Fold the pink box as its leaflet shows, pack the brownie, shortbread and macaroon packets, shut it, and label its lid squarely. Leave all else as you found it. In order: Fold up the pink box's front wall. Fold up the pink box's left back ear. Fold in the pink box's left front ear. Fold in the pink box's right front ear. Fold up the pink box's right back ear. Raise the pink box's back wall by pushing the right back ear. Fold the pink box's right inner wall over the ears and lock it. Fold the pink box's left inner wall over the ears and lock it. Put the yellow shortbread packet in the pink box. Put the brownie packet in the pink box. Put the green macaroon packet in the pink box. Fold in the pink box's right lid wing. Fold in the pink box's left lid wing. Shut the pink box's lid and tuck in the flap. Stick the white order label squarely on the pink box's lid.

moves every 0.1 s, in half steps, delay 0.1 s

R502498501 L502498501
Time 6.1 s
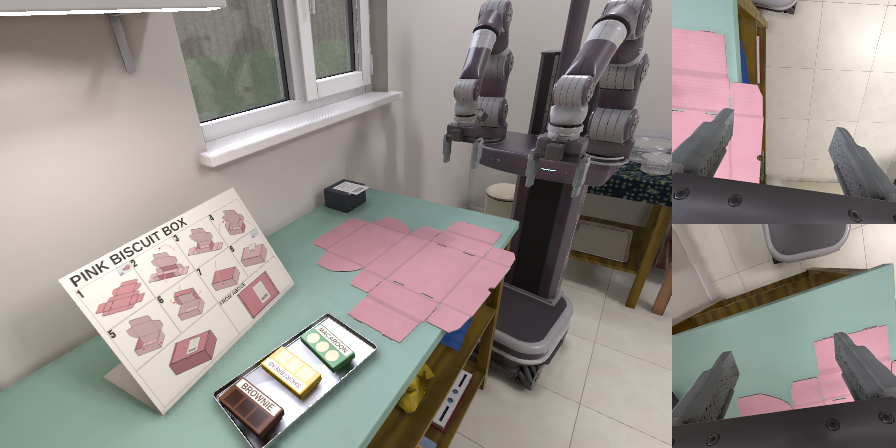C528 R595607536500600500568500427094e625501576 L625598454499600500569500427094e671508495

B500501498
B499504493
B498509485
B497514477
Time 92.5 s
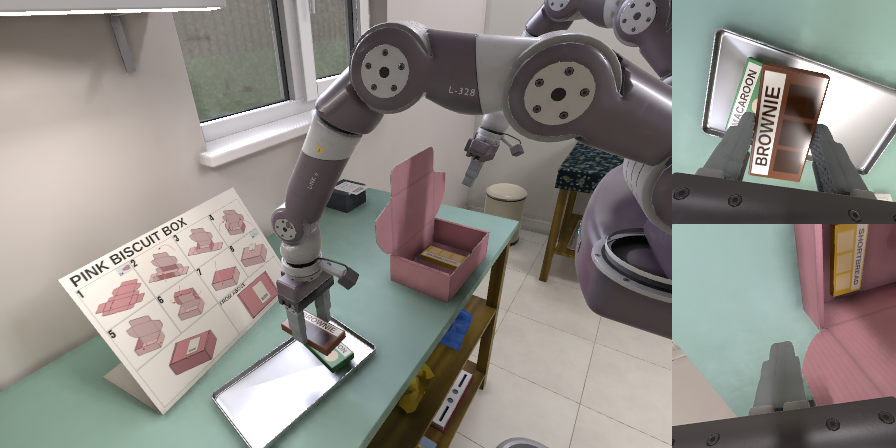C528 R585607493467594501437479425000e620494458 L479623377499600500438500422056e515510358

L614484579
L611484580500500500500
L609484579
L609486581
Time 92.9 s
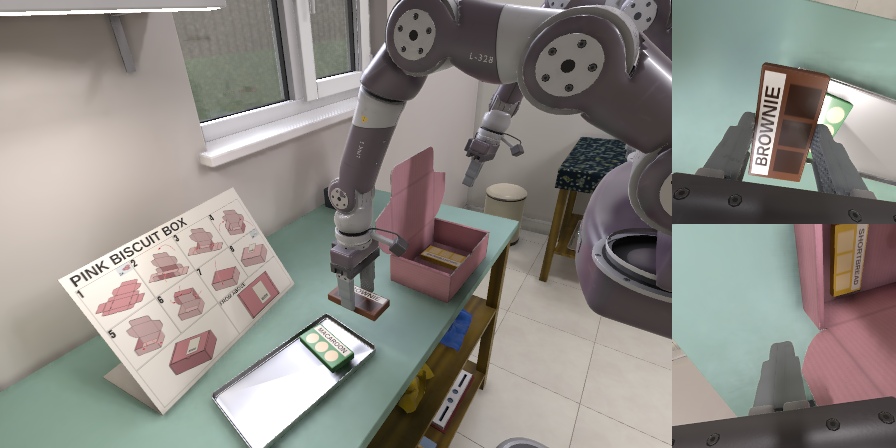C528 R586607493467594501437479425000e620494458 L502620394499600500438499422056e527503371

L606488587
L602490592501502498500
L597492596
L591496600501502498500
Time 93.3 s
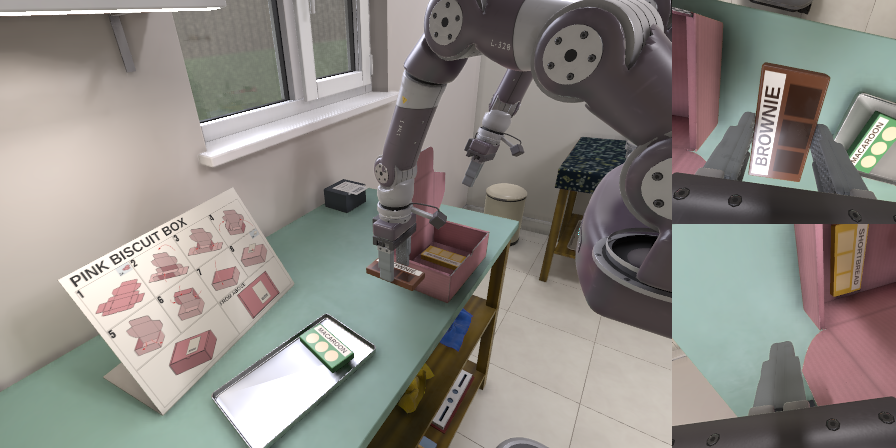C528 R586607493467594501437479425000e619494458 L523618412499600499437499422056e542500383

L587498605
L585500604503502499500
L582510601503504499500
L577526593
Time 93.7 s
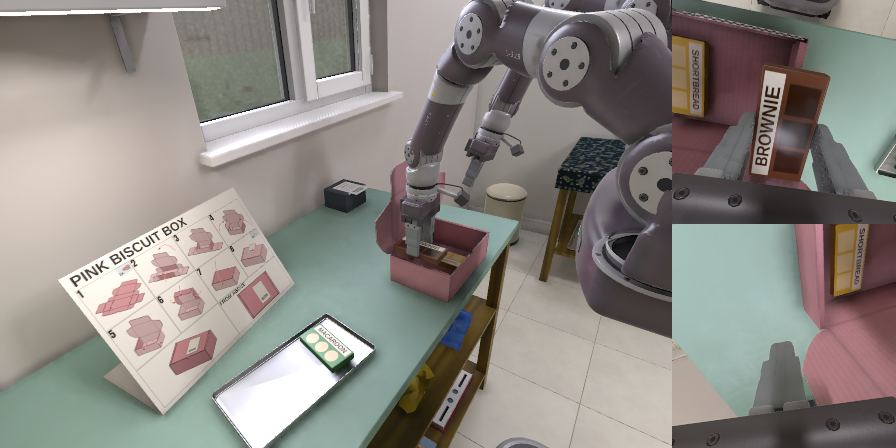C528 R586607493467594501437479425000e619494458 L541618434499600499436499423056e555505393

L554558563
L529588530
L512604509
L502596501
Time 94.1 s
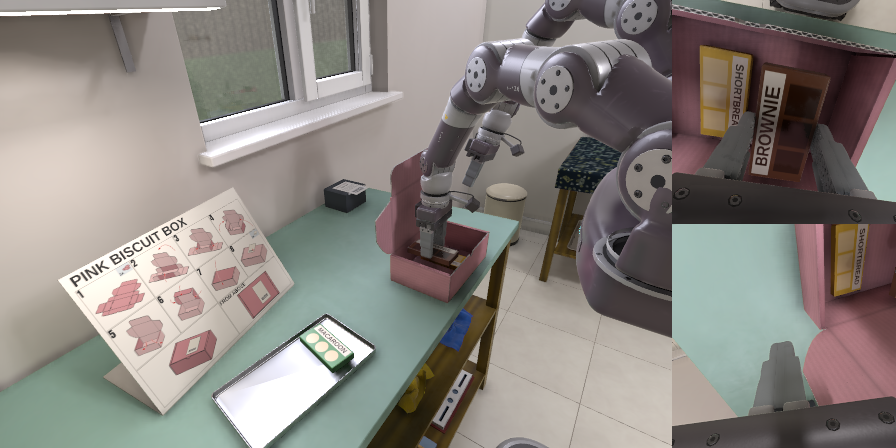C528 R586607493467594501437479425000e619494458 L550632445500600499435499424056e563520401

L501566498
L501538498
R501498496 L501514498
L501504498502500501507
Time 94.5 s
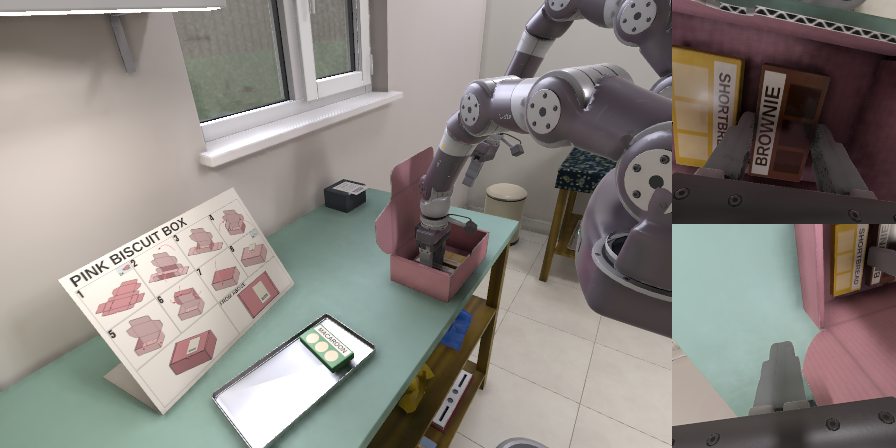C528 R586607493467594501437479425000e619494458 L551645446500600500435500424056e562533403

L499498497
hold
hold
hold
hold
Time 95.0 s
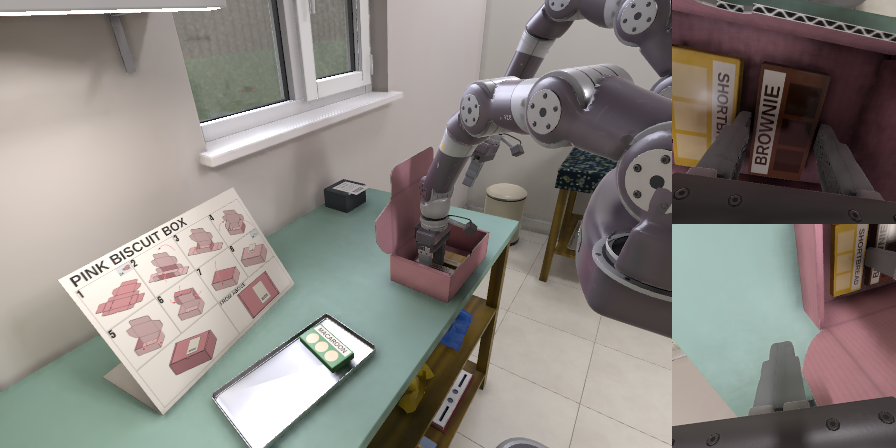C528 R586607493467594501437479425000e619494458 L550645446500600500435500424063e562533403

hold
L500496496
hold
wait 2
L499474497
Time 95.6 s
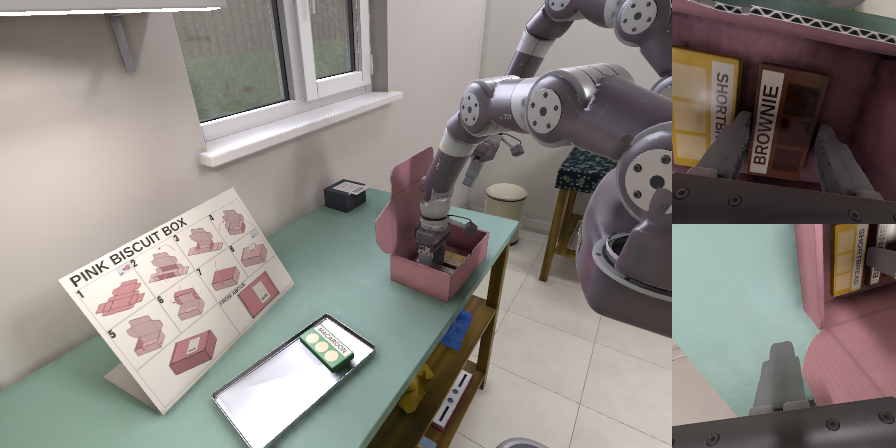C528 R586607493467594501437479425000e619494458 L550645445500600500435500424063e562533403

L499444497500500500503
L500412500
L496396492
L478404468
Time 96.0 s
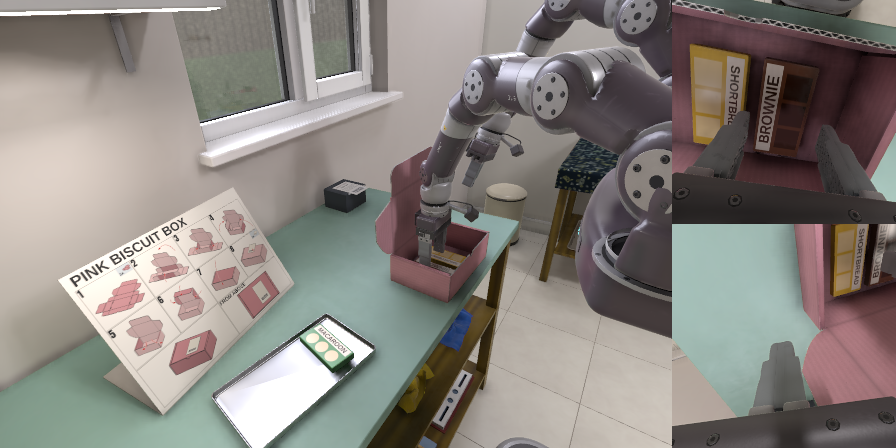C528 R586607493467594501437479425000e619494458 L550632445500600501435500424066e562524402

L454428440
L432460413
L419484397
L415498389
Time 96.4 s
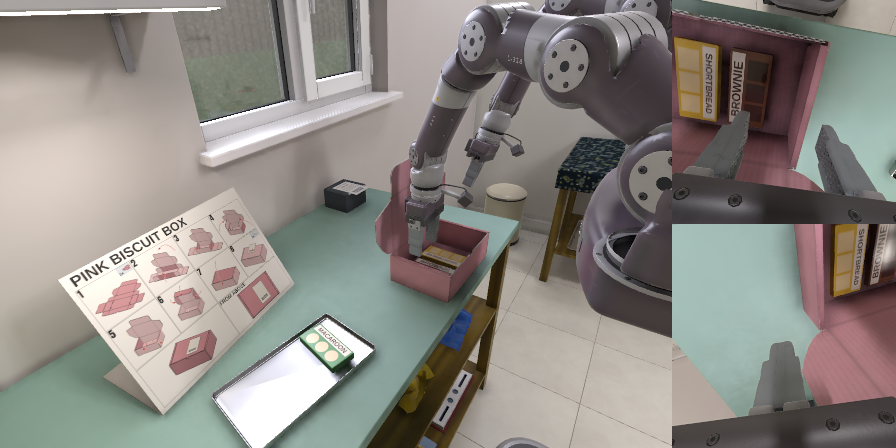C528 R586607493467594501437479425000e619494458 L540620432500600501435500424066e557507395

L412500388498500499500
L409504394498504499500
L405508400500506500503
L399512409499508502500
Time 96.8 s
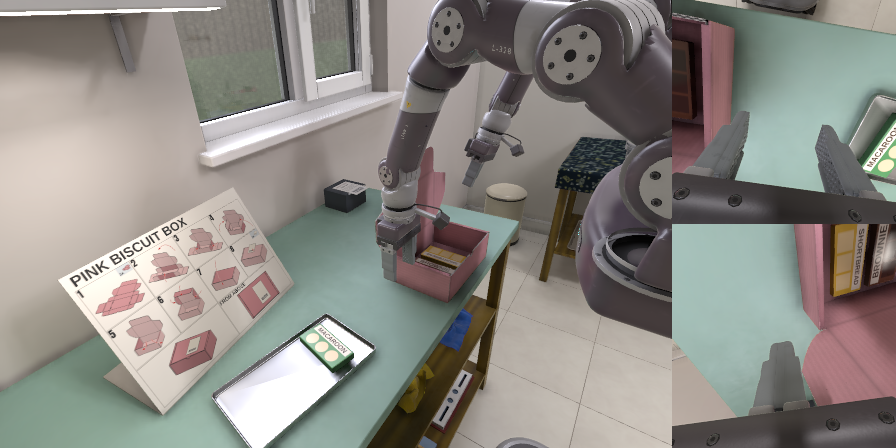C528 R586607493467594501437479425000e619494458 L521620411501600501434501425067e543503384

L395514414497510501500
L391518419497514501500
L389520427499516502500
L388520428499516502500
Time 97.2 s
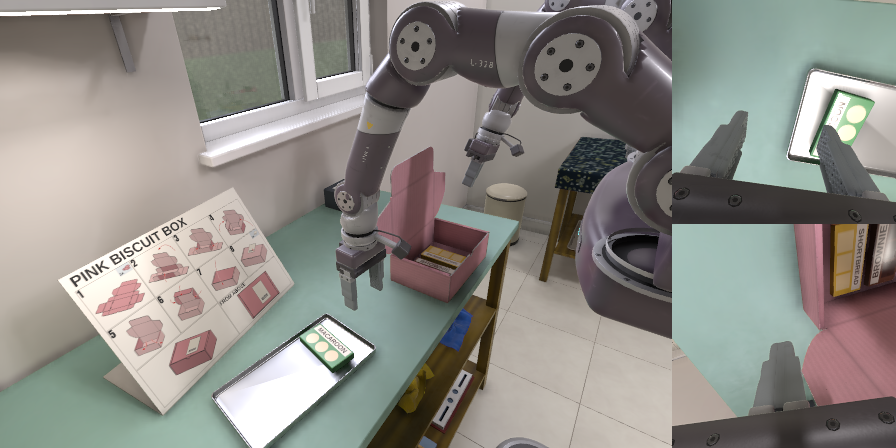C528 R586607493467594501437479425000e619494458 L500624394501600500428501431069e529506373

L395520431499516502500
L432512453
L474504479
hold
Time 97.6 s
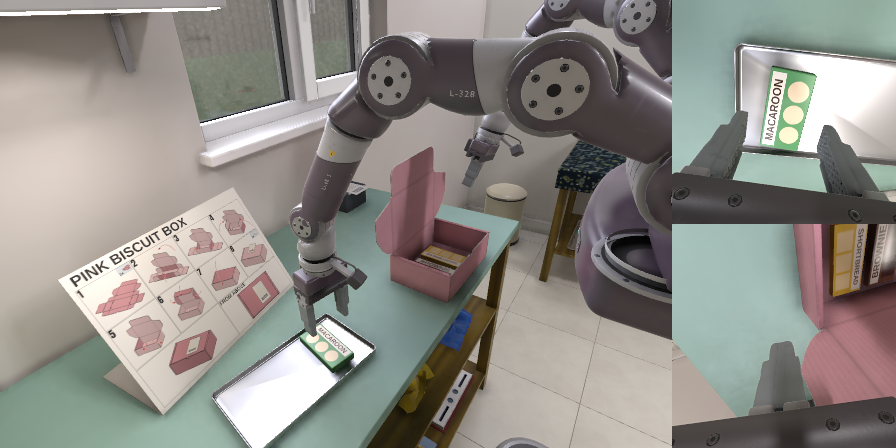C528 R585607493467594501437479425000e620494458 L482627383501600500422501437069e518513364

hold
hold
hold
hold
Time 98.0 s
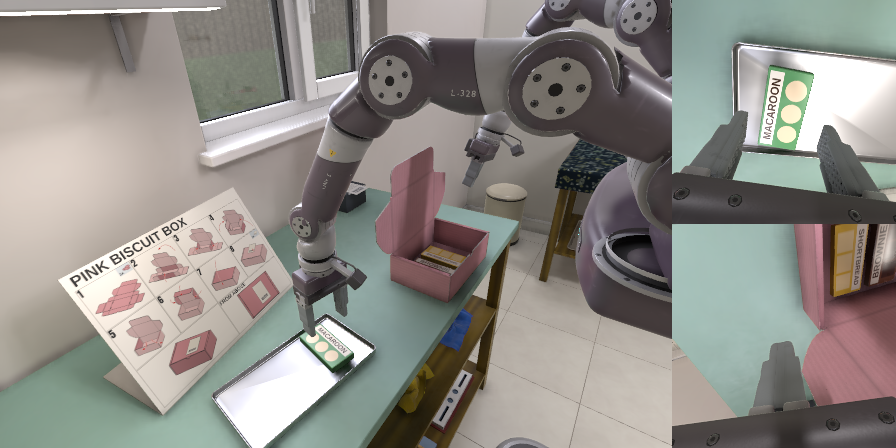C528 R586607493467594501437479425000e620494458 L482627383500600500422500437069e518513363

L500500500
hold
hold
hold
L497520501
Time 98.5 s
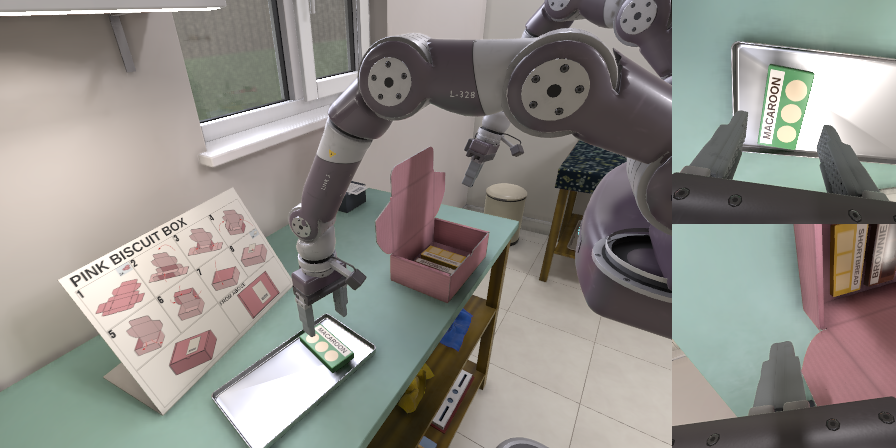C528 R585607493467594501437479425000e619494458 L482627383500600500422500437069e518514364

L494542504
L494556504
L492554504
L495554502
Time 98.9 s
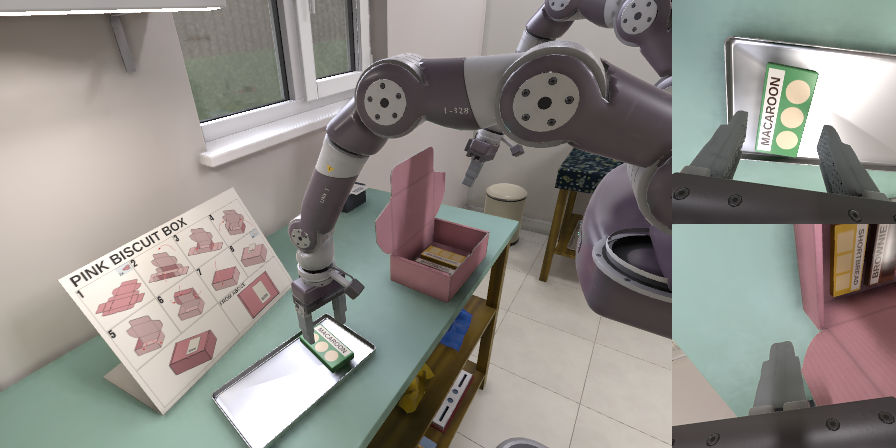C528 R585607493467594501437479425000e619494458 L481635384500600500422500437069e516521365

L500550500
L503538499
L503522499
L501510498
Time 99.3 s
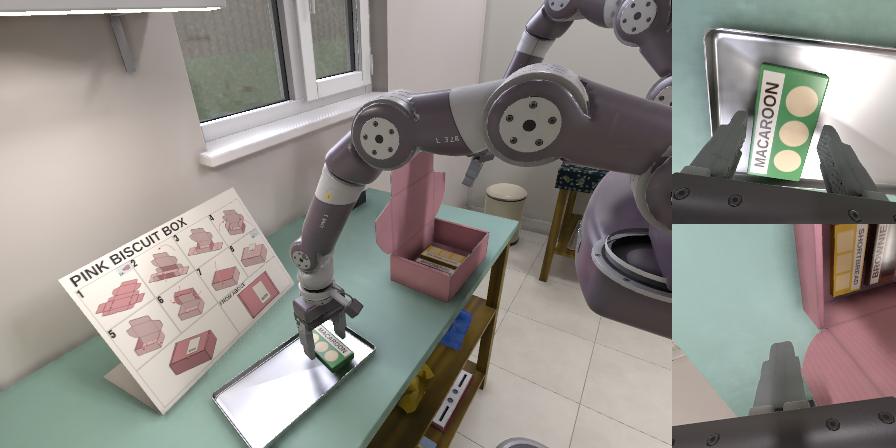C528 R585607493467594501437479425000e620494458 L480645385500600500422500437069e515530366

hold
hold
L501498498500500500497
L501498498500500500496
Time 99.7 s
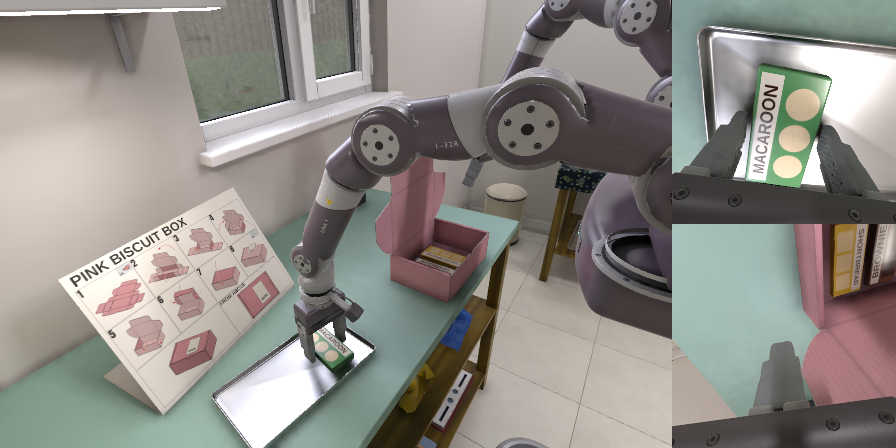C528 R585607493467594501437479425000e620494458 L480646385500600500422500437069e515532366

hold
L503498499500500500497
hold
L501498498500500500497
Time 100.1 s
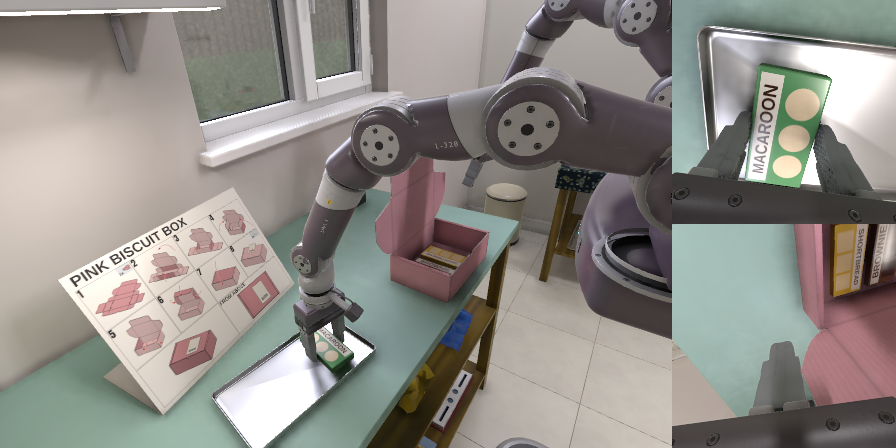C528 R585607493467594501437479425000e620494458 L480646385500600500422500437062e515532366

L501498498
L501498498502500501497
hold
hold
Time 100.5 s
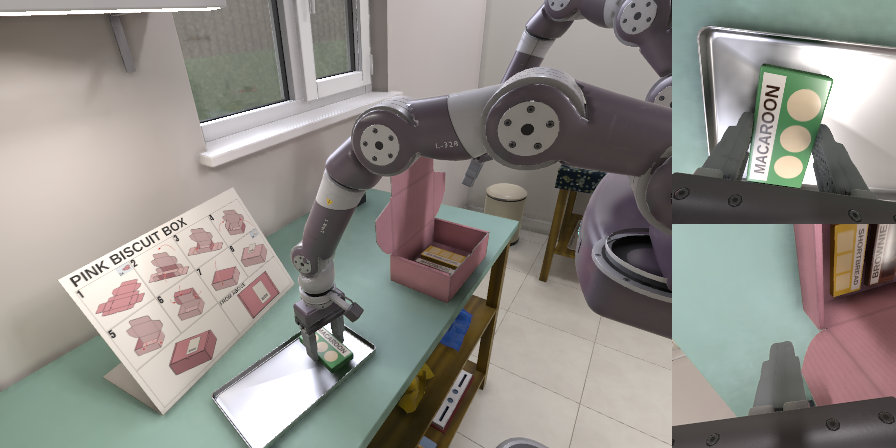C528 R585607493467594501437479425000e620494458 L480646385500600500422500437057e515532365

L503498499500500500497
hold
hold
L501498498
